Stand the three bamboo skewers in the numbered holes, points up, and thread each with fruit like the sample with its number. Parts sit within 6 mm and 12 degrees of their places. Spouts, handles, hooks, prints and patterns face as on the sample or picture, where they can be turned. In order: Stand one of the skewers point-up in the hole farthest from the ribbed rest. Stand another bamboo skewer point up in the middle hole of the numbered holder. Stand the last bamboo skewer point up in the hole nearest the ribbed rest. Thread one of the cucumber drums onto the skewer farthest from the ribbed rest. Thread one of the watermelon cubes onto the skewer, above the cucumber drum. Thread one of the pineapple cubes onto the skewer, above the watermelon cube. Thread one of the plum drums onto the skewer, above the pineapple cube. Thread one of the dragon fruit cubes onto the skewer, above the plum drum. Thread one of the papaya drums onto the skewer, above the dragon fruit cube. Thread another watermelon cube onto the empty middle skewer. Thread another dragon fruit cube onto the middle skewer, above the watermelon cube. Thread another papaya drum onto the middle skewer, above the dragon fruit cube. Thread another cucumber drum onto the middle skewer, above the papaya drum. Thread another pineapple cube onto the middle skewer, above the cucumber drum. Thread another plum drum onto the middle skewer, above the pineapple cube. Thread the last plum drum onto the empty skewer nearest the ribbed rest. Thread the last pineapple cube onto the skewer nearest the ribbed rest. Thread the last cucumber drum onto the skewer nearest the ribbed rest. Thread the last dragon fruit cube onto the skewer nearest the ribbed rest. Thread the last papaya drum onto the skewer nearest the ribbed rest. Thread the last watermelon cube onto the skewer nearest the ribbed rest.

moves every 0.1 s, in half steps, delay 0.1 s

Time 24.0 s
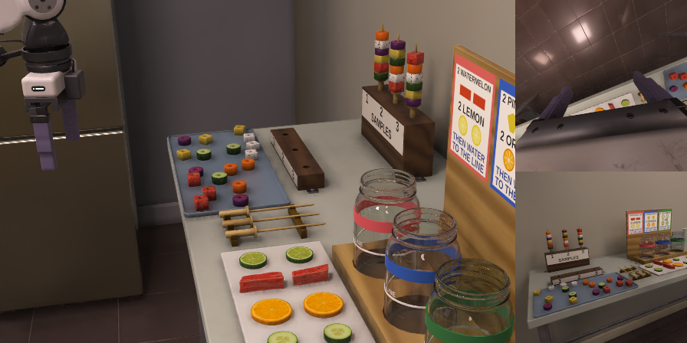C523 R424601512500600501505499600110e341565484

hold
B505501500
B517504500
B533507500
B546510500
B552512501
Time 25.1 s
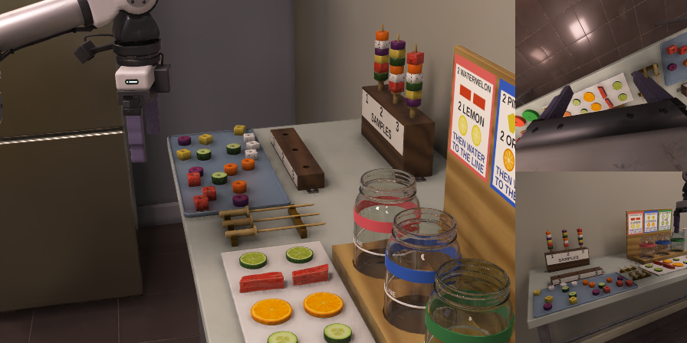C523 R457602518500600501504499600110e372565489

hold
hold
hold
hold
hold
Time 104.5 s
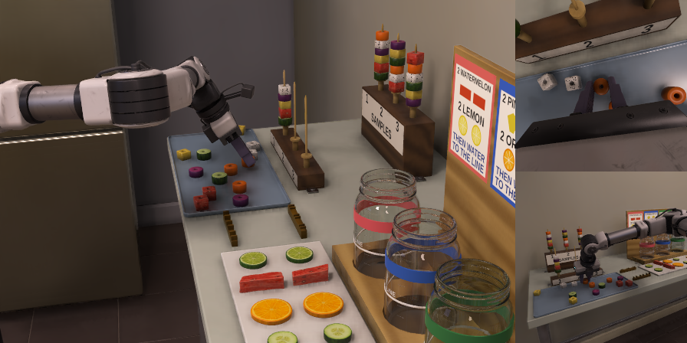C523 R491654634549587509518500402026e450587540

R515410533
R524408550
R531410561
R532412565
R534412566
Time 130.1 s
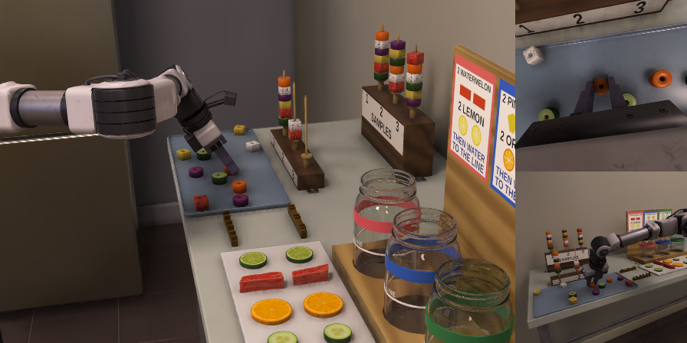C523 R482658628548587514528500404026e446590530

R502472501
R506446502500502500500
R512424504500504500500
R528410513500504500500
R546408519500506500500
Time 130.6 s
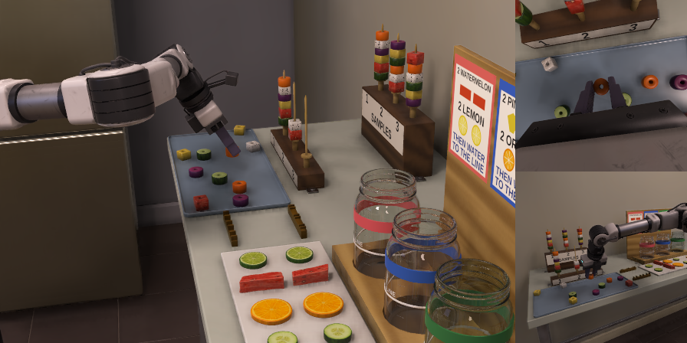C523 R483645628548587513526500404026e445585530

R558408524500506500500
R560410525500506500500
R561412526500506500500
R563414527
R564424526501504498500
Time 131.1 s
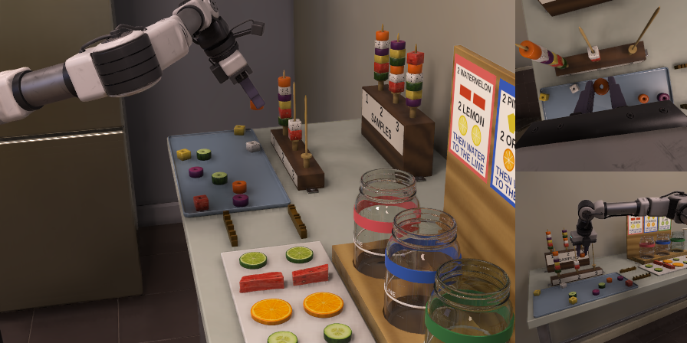C523 R499621635548587510521500402026e447575540

R558436524501506498500
R545456518
R530474511
R515488504498502499500
hold
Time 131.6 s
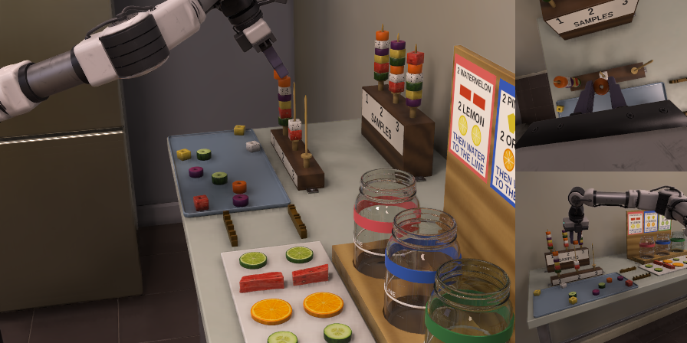C523 R510608640549587509519500402026e449570550

hold
R500502500
hold
hold
R514502501
R527504504
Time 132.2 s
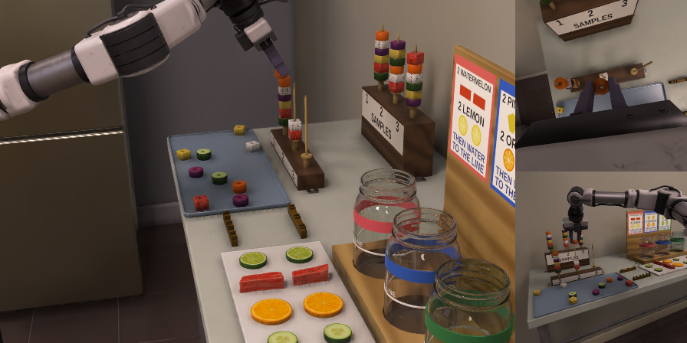C523 R511608640549587509518500402026e449569551

R532508505
R527510504
R517514504
R507518501
R500524500
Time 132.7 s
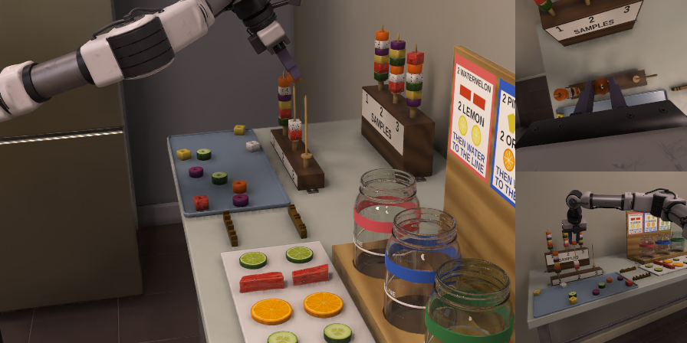C523 R517611641549587509518500402026e450571554

R498526499
R500522500
R501518498
R500512500
R500508500
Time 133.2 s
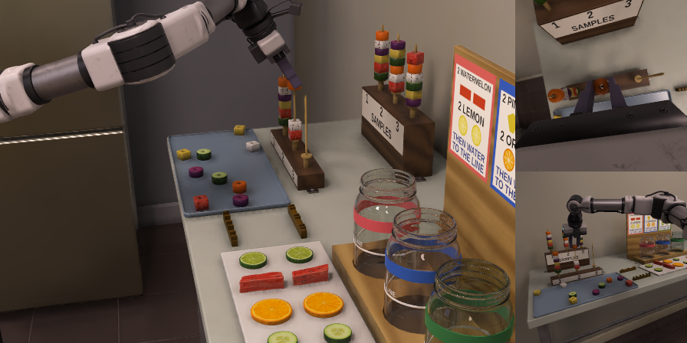C523 R517615641549587509518500402026e451574553

hold
hold
R500516500
R500532500
R500556500
R500574500
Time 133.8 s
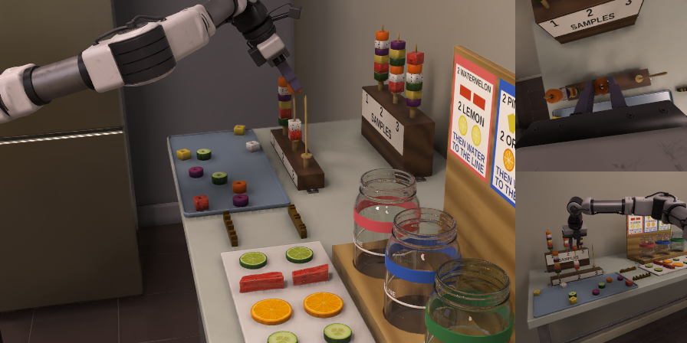C523 R517619641550586509518500402026e451576553

R500574500
R500562500
R500544500
R500532500
R500520500
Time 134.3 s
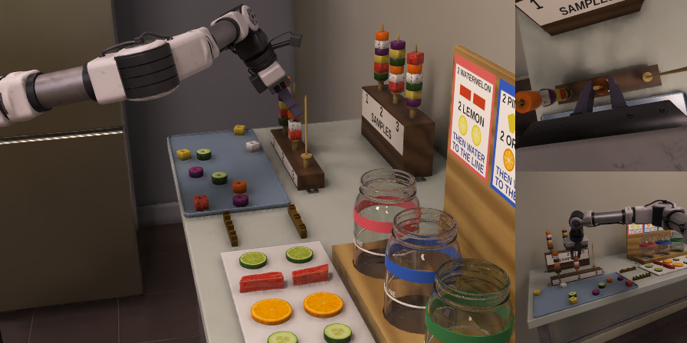C523 R517633641550586509518499402026e453582552

hold
hold
R500506500500500503515
R500504500
hold
R500504500500500500500
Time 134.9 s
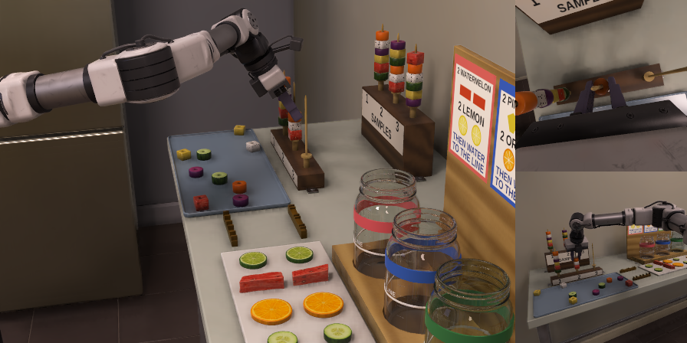C523 R517634641549587509518500402026e453582552

hold
hold
hold
hold
R488498498
R474498497500500500504
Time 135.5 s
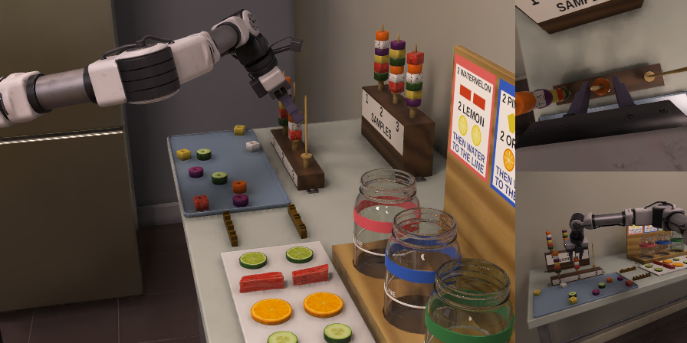C523 R517634641549587509518500402041e453582552

R451500494
R431504496
R415514506
R407526517
R404534523
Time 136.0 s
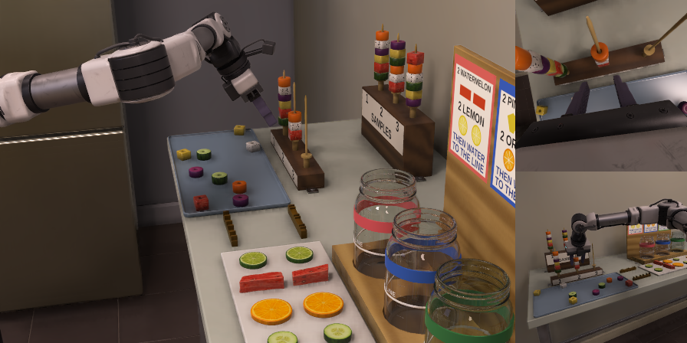C523 R500636641550586509518500402045e451580547

R405536529
R406536530
R408538531
R416536527
R427532523
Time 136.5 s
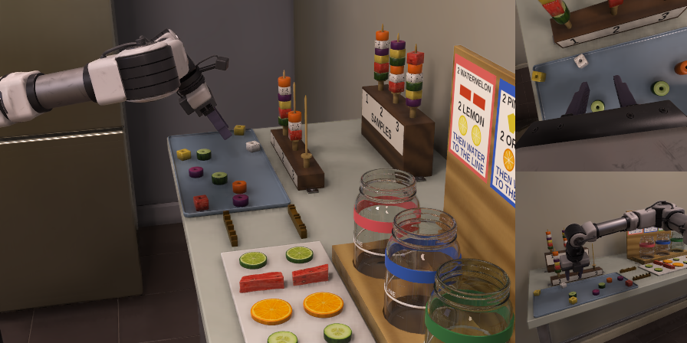C523 R476645648550586509518500402045e453582552

R449526515
R470518509
R486508504
hold
hold
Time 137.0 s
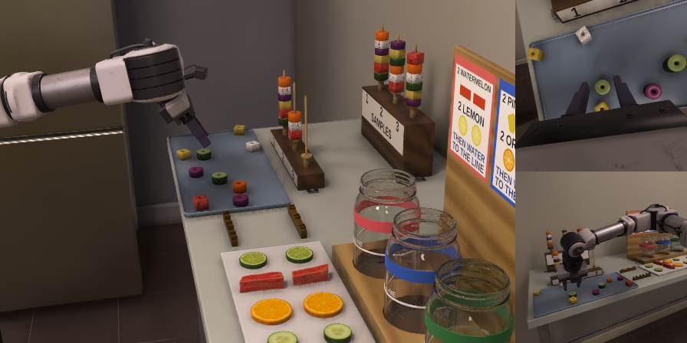C523 R466650651549586509518500402045e454584558

hold
R498512499
R497524500502498501500
R496536502
R499538502500500500482
R499526502
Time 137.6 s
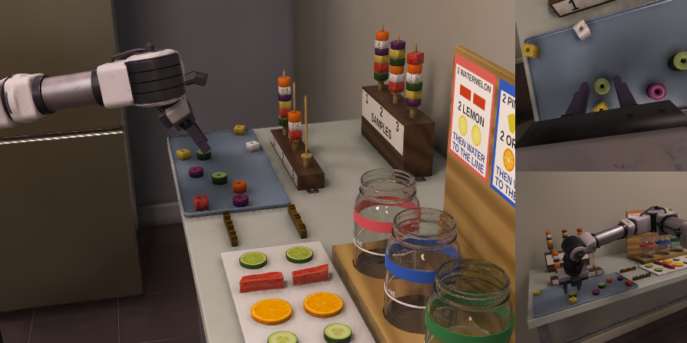C523 R465656651549587510519500402045e455587559

R500512500
hold
hold
hold
hold
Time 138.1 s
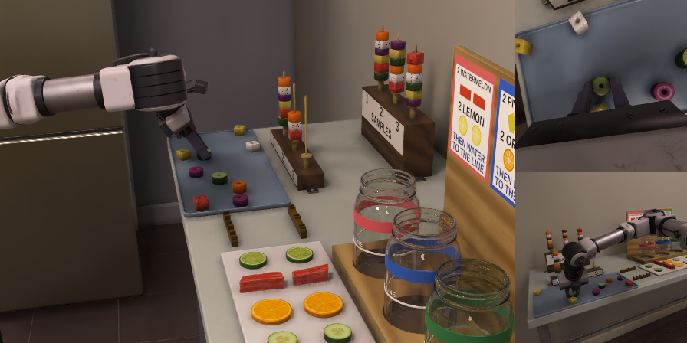C523 R465658651549587509518500402031e455588559

hold
R500500500500500500495
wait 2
R500488500
R501472498
R507446498
R517428495
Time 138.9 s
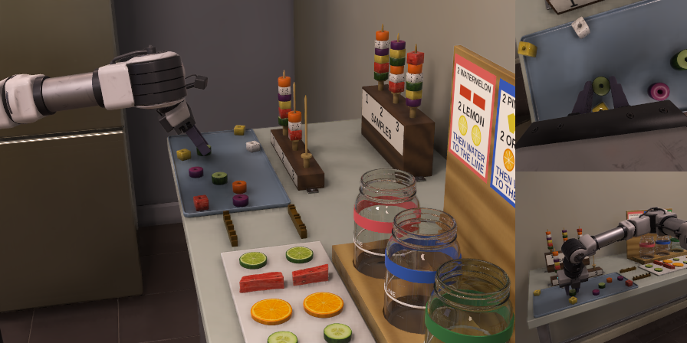C523 R465654651549587509518500402030e455587558

R537418489
R557418484
R572422481
R578426480
R579428479
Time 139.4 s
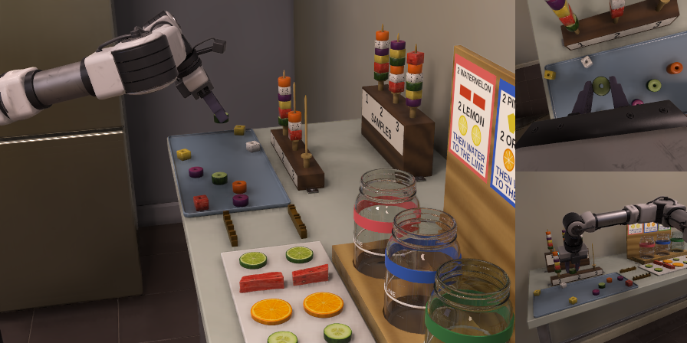C523 R481631647549587509518500402030e451577551

R579428479
R580428477
R580432477
R579442479
R572452481
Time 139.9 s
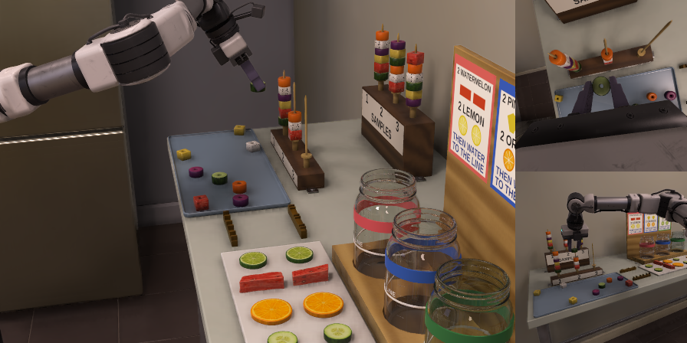C523 R500615642548587510518501402030e449572549

R553468486
R533482491
R515492497
hold
hold
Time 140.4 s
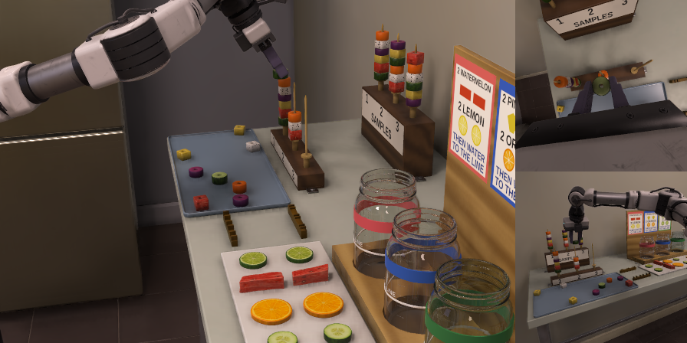C523 R510608640549587510518501402030e449571550

R500502500
hold
hold
R516502503
R529504505
R535508508
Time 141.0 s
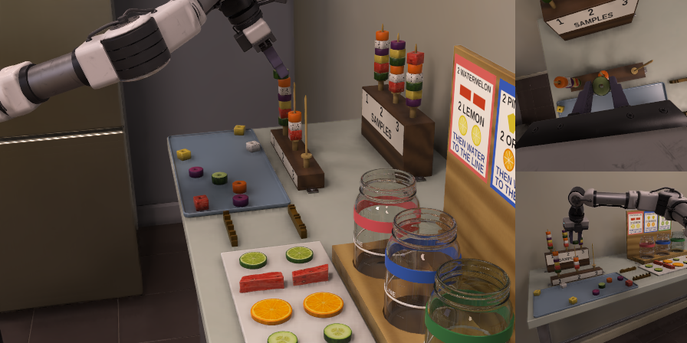C523 R512609640549587510518501402030e450572551

R529510505
R519514502
R507518501
R500522500
R500528500
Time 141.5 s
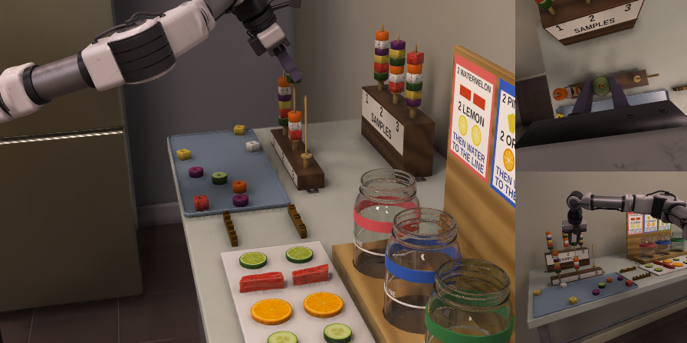C523 R517613641549587510518501402030e451574553

R500546500
R500564500
R500568500
R500560500
R500546500
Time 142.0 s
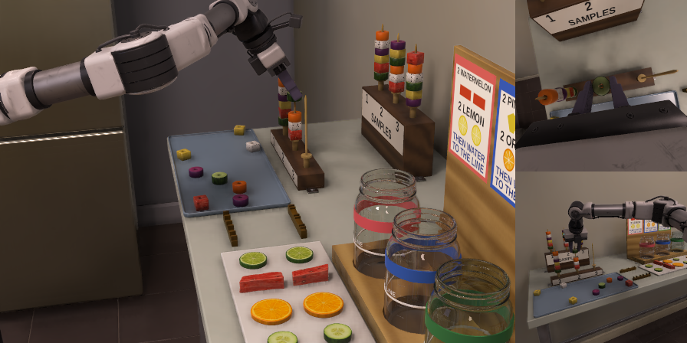C523 R517625641549586510518501402030e452580552

R500534500
R500520500
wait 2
R500506500499500502515
R500504500
hold
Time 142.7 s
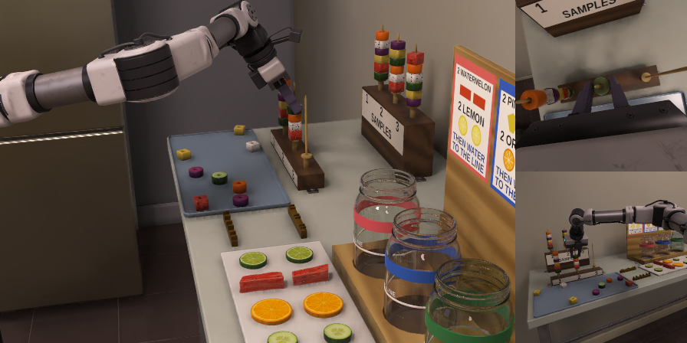C523 R517629641550586509518500402030e452581552

hold
hold
hold
hold
hold
R488500498
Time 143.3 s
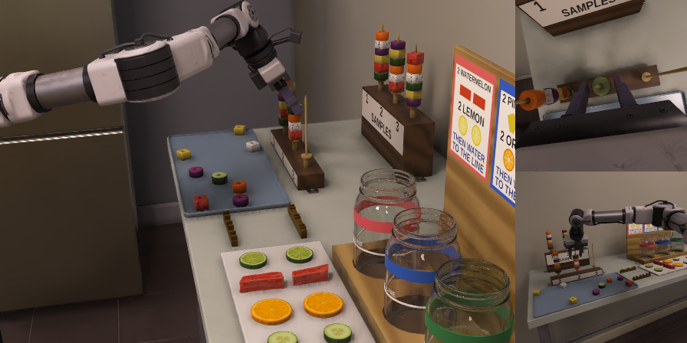C523 R517630641549587509518500402045e452581552

R474498497500500500491
R454500499500504500500
R441504506500510500500
R441516535500514500500
R448526564500518500500
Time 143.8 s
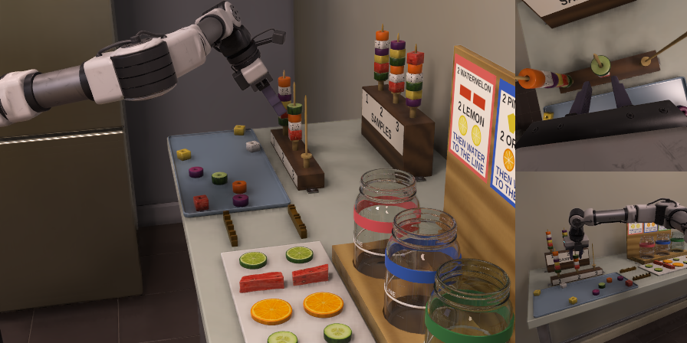C523 R505631643550586506512500401036e452580552

R455534587500518500500
R460536594500518500500
R462538595500518500500
R462538595500518500500
R463536596500518500500
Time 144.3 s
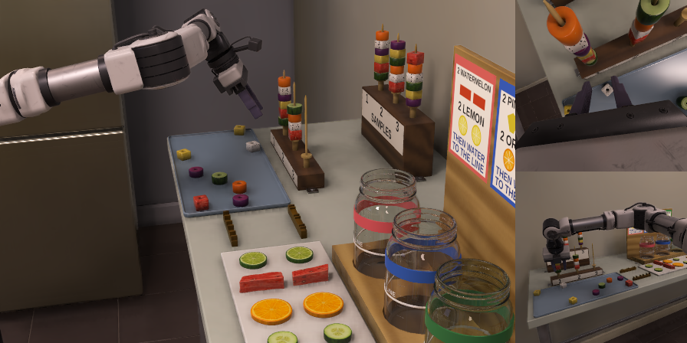C523 R494640667550586498496500400036e455583578

R463536594502518501500
R465536588502516501500
R470534576500514500500
R477526554500512500500
R486518533500508500500
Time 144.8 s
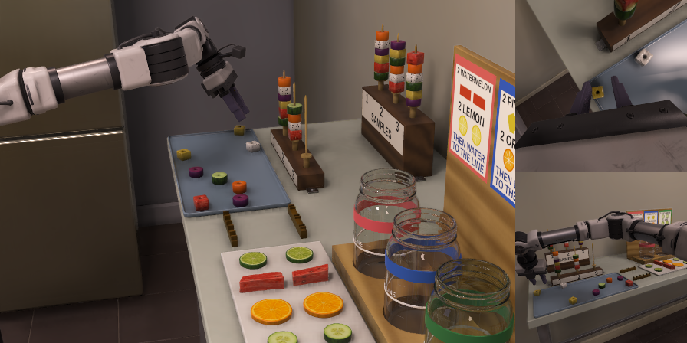C523 R485649688549587490481500402036e451590603

hold
hold
R500500500501500498500
hold
R500500500
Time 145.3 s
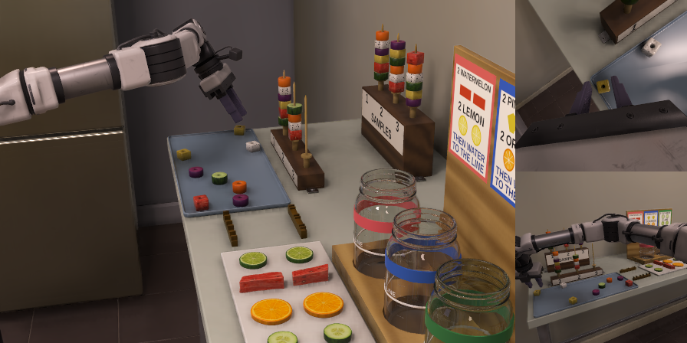C523 R485650690549587490480500402036e450590605

hold
R500508500
R498518499500498500500
R498528499
R500532500500498500482
R499524502
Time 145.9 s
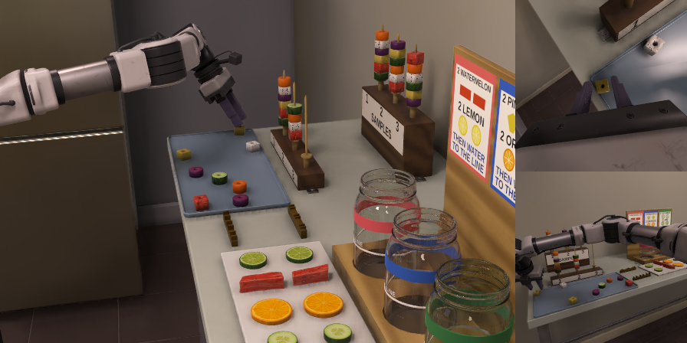C523 R485653690549586490480500402036e450592605

hold
R500502500
hold
hold
hold
R500500500500500500496
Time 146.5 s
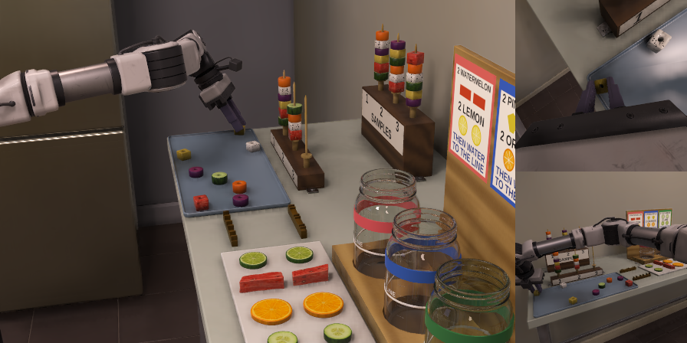C523 R485657690549586491481500402022e450593605

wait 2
R500490500
R501474498
R503450493500496500500
R507430485499492502500
R516422467499488502500
R528424446500486500500
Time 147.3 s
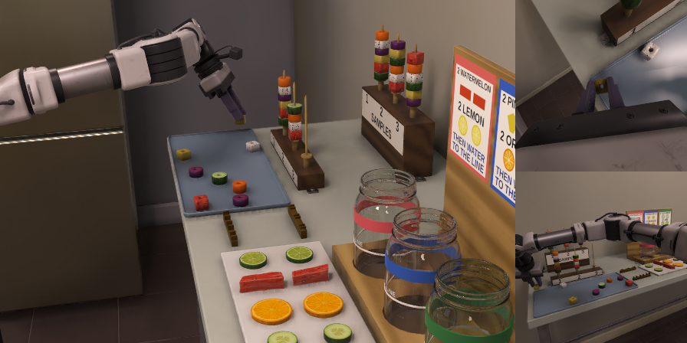C523 R485647688549587492484500401022e451588602

R537430432500484500500
R539434426500484500500
R538438425500486500500
R539438423500486500500
R540438425500486500500
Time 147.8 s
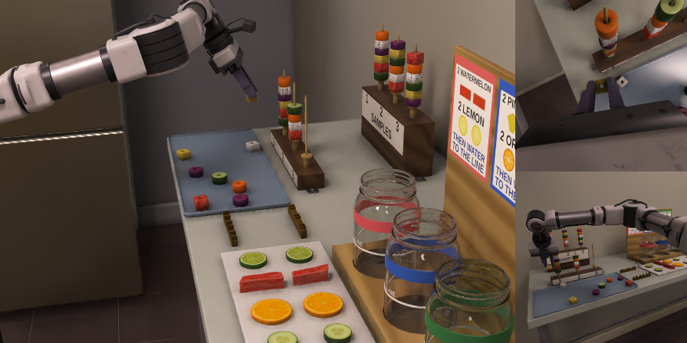C523 R495627669550587500499500400022e454577577

R540440425500486500500
R539442423499484502500
R540444422497484500500
R539452426498486499500
R536464434500490500500
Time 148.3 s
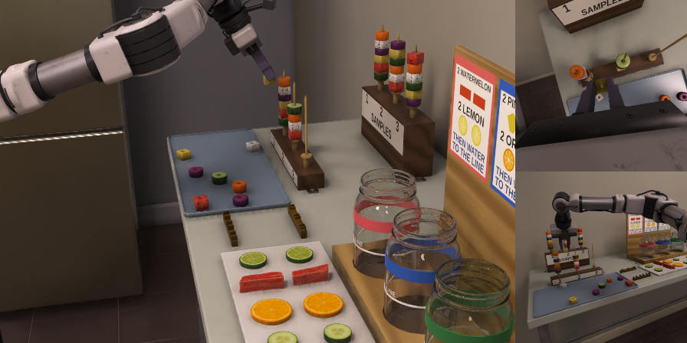C523 R506611649549587506513500401022e451571557

R526478452500492500500
R517488470
R506496487500498500500
R503498497
hold
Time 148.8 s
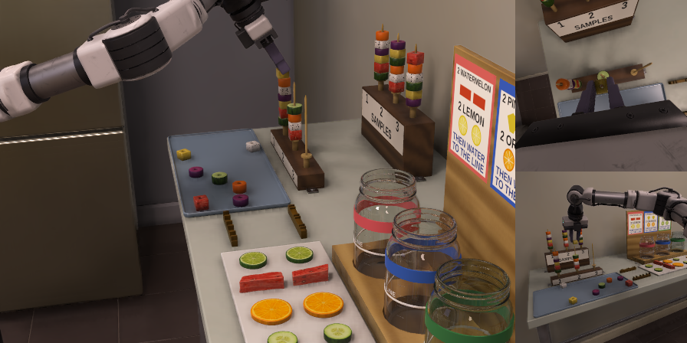C523 R511607640549587509518500402022e449571551

R500500500
hold
hold
R513502503
R525504504
R529508505
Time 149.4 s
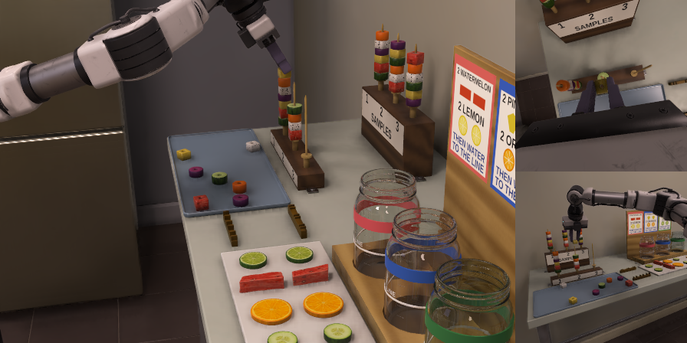C523 R514607640549587509518500402022e450572553

R525510504
R515514504
R506518502
R500524500
R498526499
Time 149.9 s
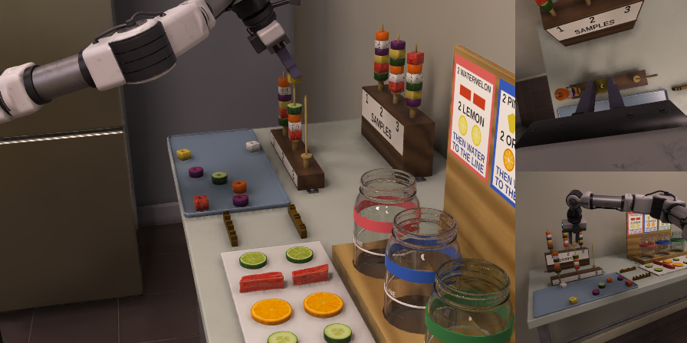C523 R517611641549587509518500402022e451573554

R498526499
R501526498
R503522500
hold
hold
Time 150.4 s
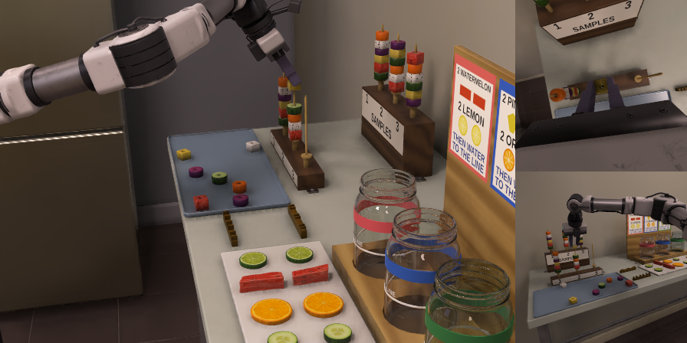C523 R517614641550586509518500402022e451575553

hold
R501522498
R501536498
R503546500
R502548501
R500544500
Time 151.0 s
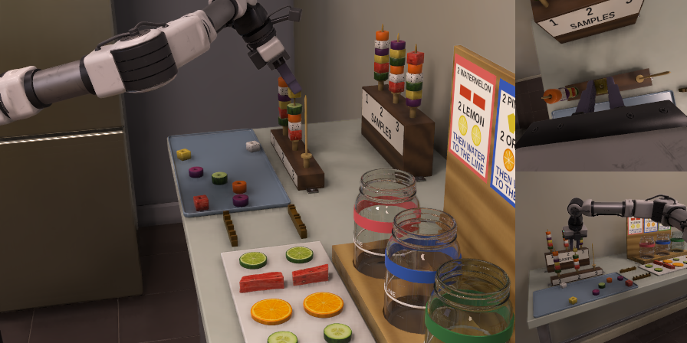C523 R517620641550586509518500402022e452578553

R500536500
R501526498
hold
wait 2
R500508500499500502516
R500504500
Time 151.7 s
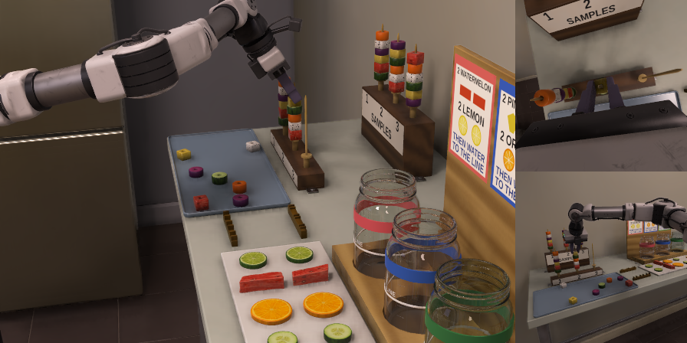C523 R517624641550586509518500402022e452579552

hold
hold
hold
hold
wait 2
R487498497
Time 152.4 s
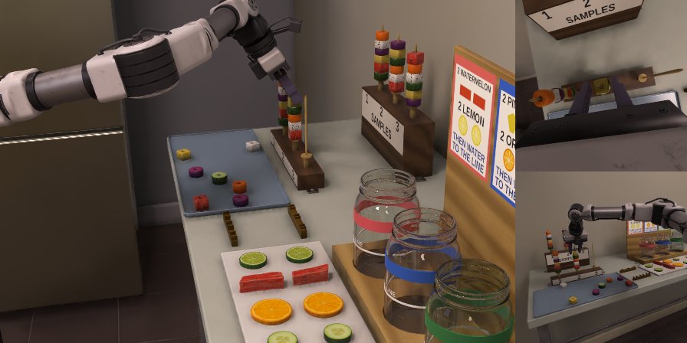C523 R517624641549587509518500402038e452579552

R471500495500500500505
R445504489
R421512483
R407528479
R404544476e488516454
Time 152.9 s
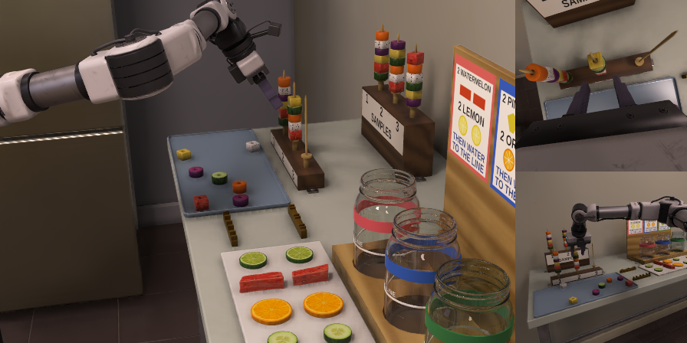C523 R504626638550586509518500402043e450578547

R403556473e488520454
R406558473e489520460
R406558473e489518466
R406558473
R412556475
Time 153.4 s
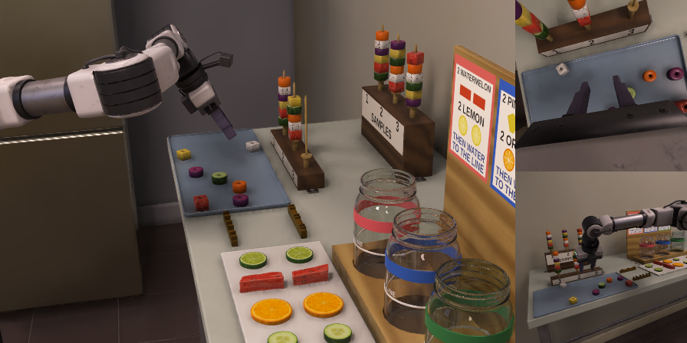C523 R479640631550586509518500402043e447582536

R422550478
R443538485
R465524490
R484512495
hold
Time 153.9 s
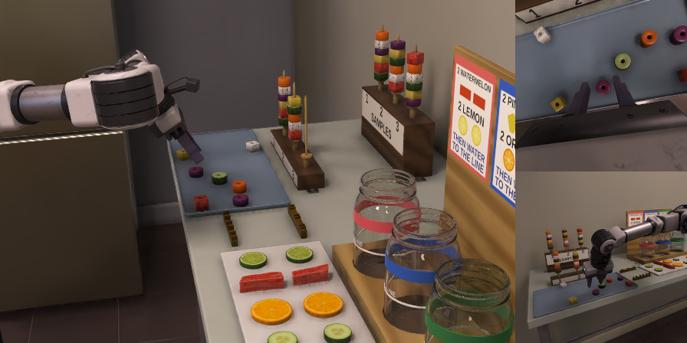C523 R463650627550586509518500402043e446586532

hold
hold
R499510502
R499524502
R500536500502500501500
R500538500502500501483
